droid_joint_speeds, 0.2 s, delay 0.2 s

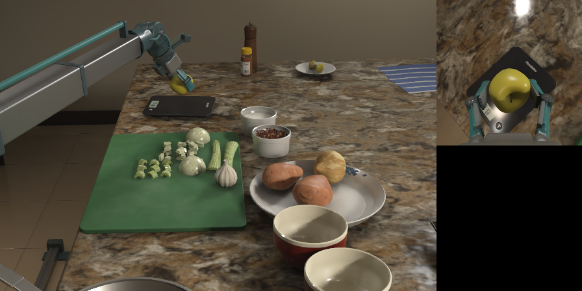R joints -65 93 282 248 -9 -59 -154, 553 996 93, 36 45 -82, 68 -73 -10, 71. Torso joints 659. Camera 669 -881 738, 0 91 -42, 100 -1 -2

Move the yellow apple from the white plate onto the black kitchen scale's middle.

[-0.02, -0.07, 0.002, 0.002, -0.02, 0.07, 0.03, 0.31, 0.000]
